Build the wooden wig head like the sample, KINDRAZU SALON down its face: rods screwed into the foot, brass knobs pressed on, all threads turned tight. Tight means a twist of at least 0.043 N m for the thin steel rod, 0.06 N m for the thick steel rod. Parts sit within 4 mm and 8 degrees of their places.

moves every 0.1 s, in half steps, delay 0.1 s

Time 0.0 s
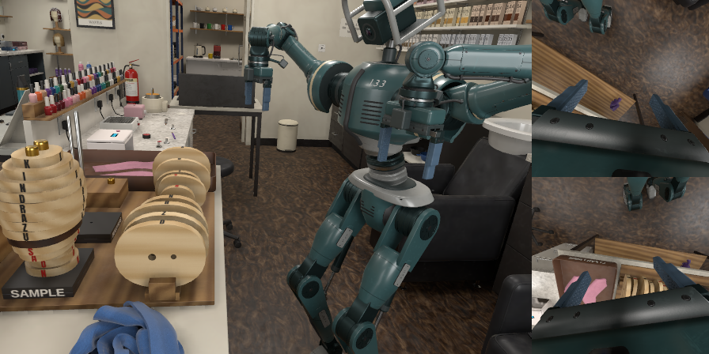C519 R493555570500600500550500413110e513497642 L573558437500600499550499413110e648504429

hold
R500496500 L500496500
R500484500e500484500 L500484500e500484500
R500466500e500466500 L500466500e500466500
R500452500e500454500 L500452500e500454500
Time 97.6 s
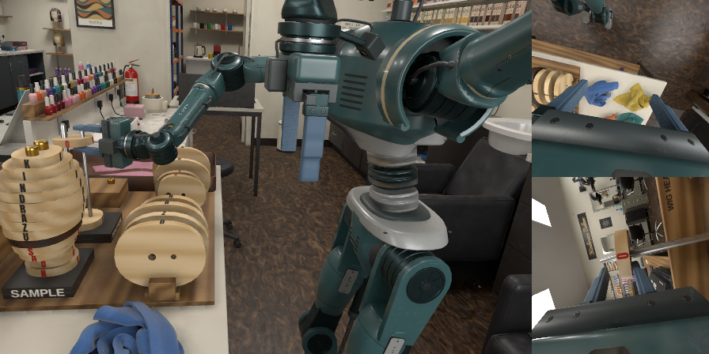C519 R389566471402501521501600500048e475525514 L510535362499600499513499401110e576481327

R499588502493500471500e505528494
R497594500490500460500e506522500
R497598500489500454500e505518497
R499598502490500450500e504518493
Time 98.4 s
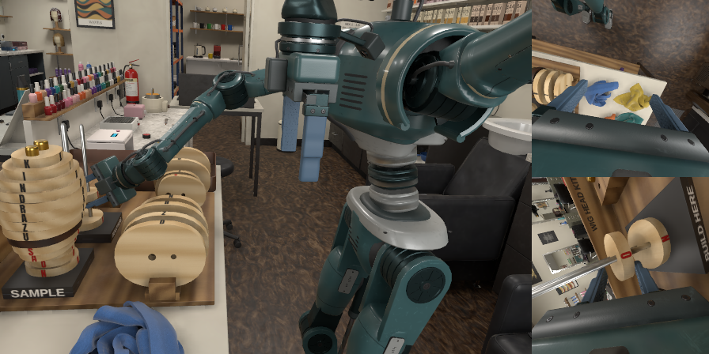C519 R388605472422560517559580488048e477535509 L510535362499600499513499401110e576481327

R507530498493500468500
R517512496494500482500
R525504492
R525500495
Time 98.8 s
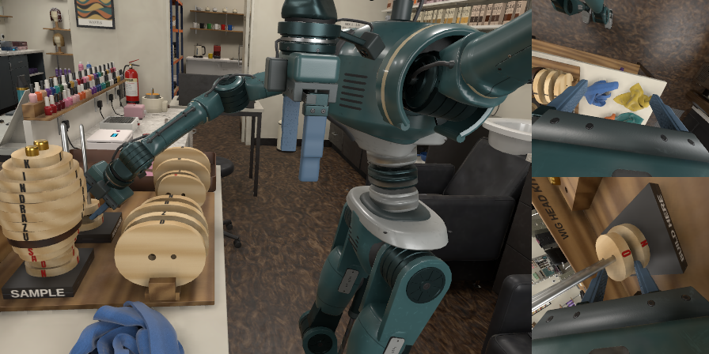C519 R391609471432572514570569485047e477535510 L510535362499600499513499401110e576481327

R518500497
R510498498
hold
hold
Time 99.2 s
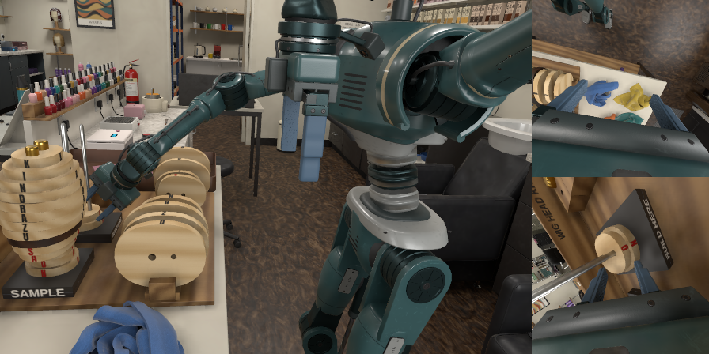C519 R394609470432572514570570485047e477534511 L510535362499600499513499401110e576481327

hold
R506486500
R513466498e491470516
R522432495
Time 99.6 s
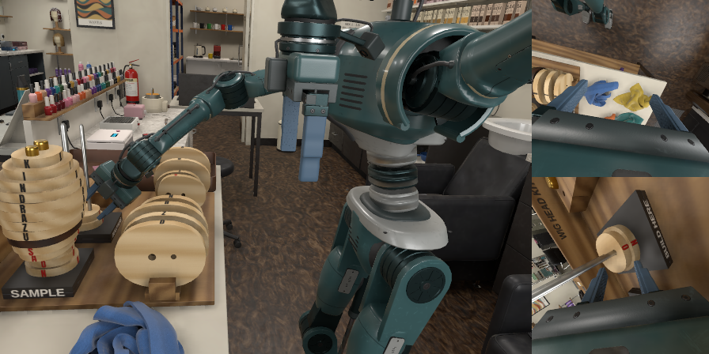C519 R395606470432572514570570485047e476532513 L510535362499600499513499401110e576481327

R536408494497500500478
R547406498490504502500
R557420504482510506500
R568448513468516510500
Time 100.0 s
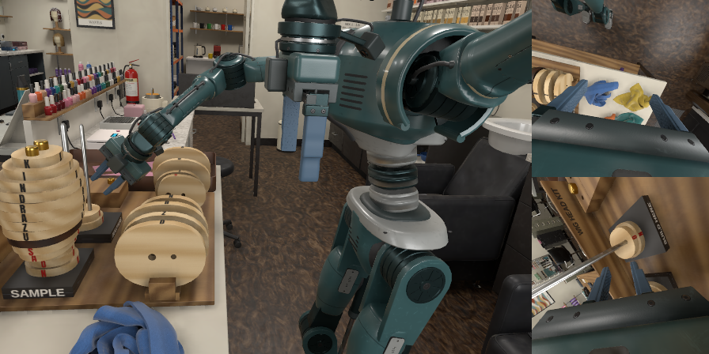C519 R404588470431571511568570478026e476520525 L510535362499600499513499401110e576481327

R574476521457520513500e526500590
R579494528449522517500e535518592
R585500530443524517500e543530592
R586502531442526519500e550542584
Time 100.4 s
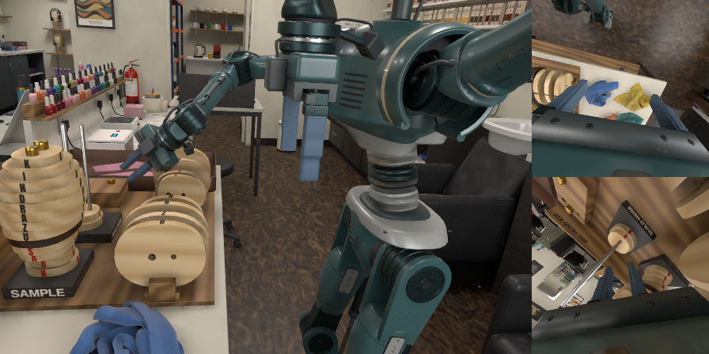C519 R421585475424565498555563445025e482523544 L510535362499600499513499401110e576481327

R586500531442526519500e556546579
R585500530442526519500e558546568
R583500531443526517500
R583504531443526517500
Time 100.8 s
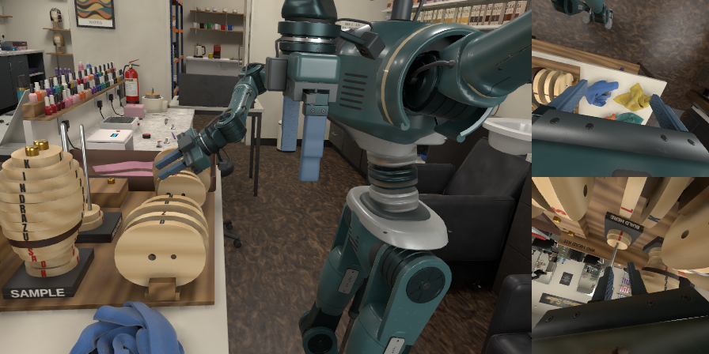C519 R439584482415552489535539415025e494532559 L510535362499600499513499401110e576481327

R581508532446524517500
R569524527453522515500
R554540520461518515500e535542511
R537554513473512511500e521538497
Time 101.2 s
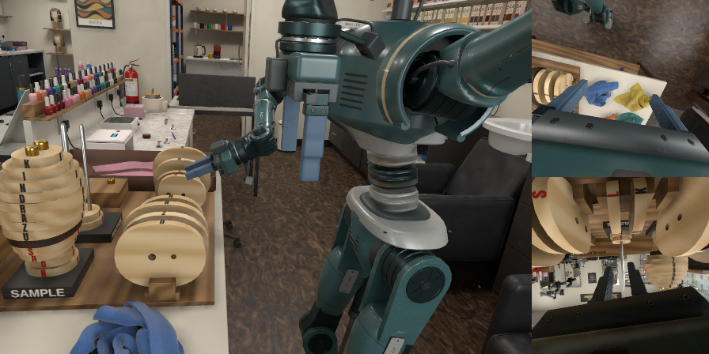C519 R454589487409538487518509402025e505542565 L510535362499600499513499401110e576481327

R520558507482506506500
R512548502490504502500
R507530501496502502500
R503514500
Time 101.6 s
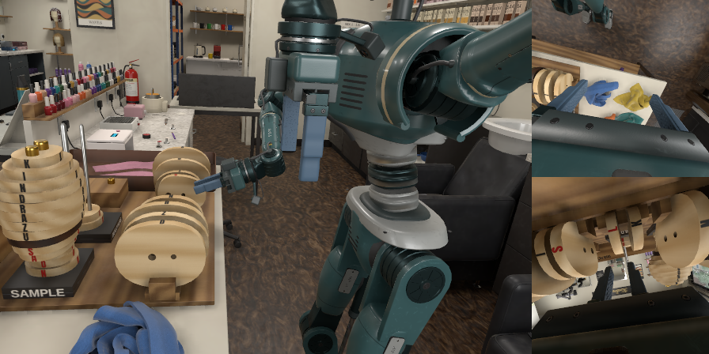C519 R457598488407534487514500401025e507548564 L510535362499600499513499401110e576481327

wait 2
R500500500
R500502500
R499510502
R496520499
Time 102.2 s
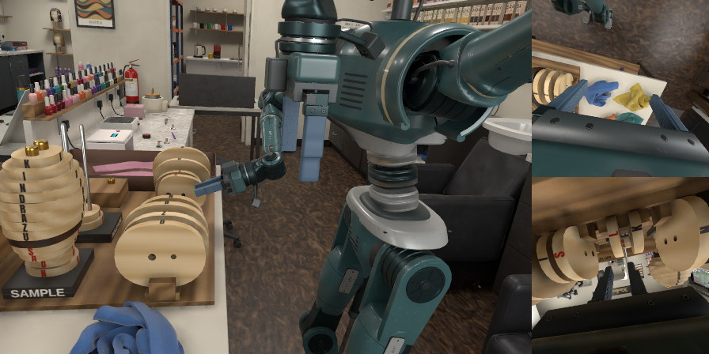C519 R457599488407534487514501401025e507548564 L510535362499600499513499401110e576481327

R488534498
R480540496
R470534495e487510481
R463522495e483504483
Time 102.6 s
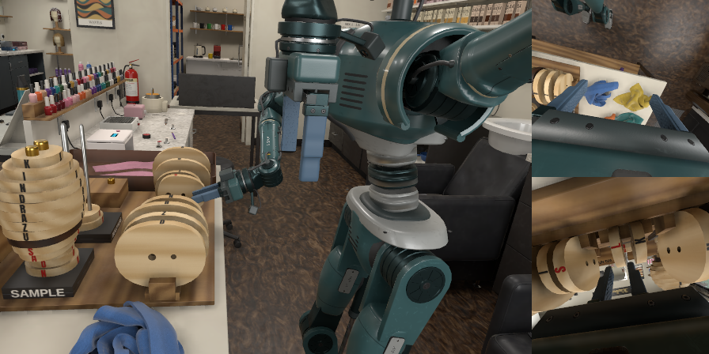C519 R454606488407534487514501401025e506551560 L510535362499600499513499401110e576481327

R469514497498500499500e488502487
R479508498
hold
hold
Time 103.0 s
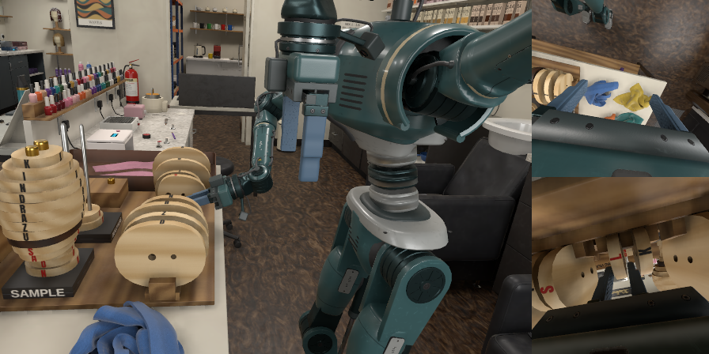C519 R448609487407534487514500401025e504551559 L510535362499600499513499401110e576481327

R500500500
R500500500500500500474
hold
hold
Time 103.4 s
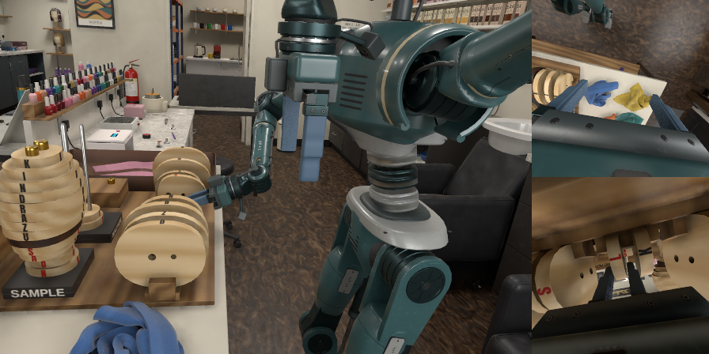C519 R448609487407535487514500401017e504551559 L510535362499600499513499401110e576481327

hold
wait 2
R500488500
R500474500
R500446500
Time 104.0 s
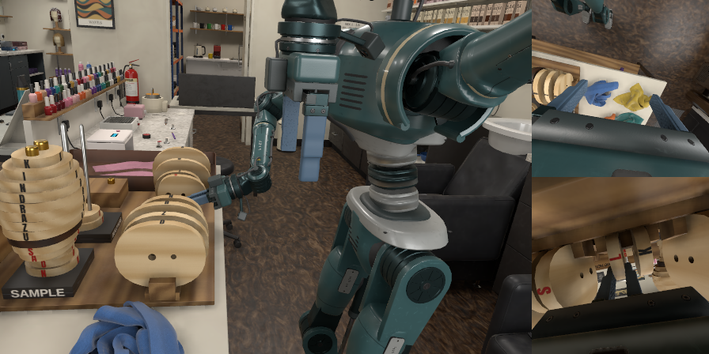C519 R448606487407535487514500401017e504550560 L510535362499600499513499401110e576481327

R500424500e496466520
R497404500502500501500e493458518
R493394496506500502500e490456518
R481398494517500504500e481458504
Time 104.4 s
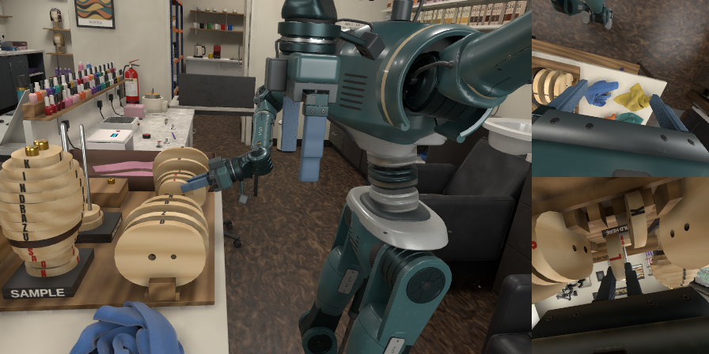C519 R448591487407535487514501401017e503542564 L510535362499600499513499401110e576481327

R468412491530500505500
R450424484545500506500
R440438481554502507500
R433444480562502508500e440468444
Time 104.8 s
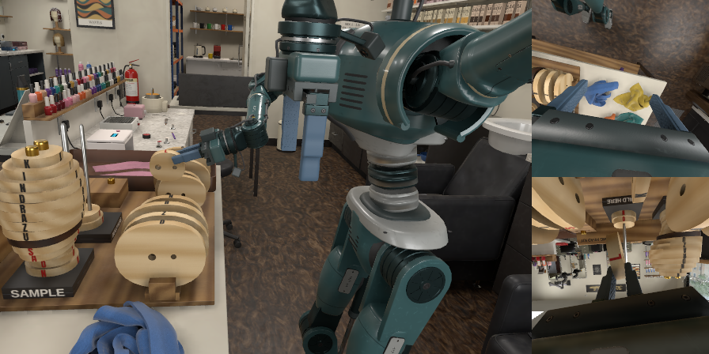C519 R438572484405532498513531406017e495536558 L510535362499600499513499401110e576481327

R430444480564500507500e443462441
R430442480564500507500e450460442
R430442480564500507500e455458441
R432442479563500509500e461456444
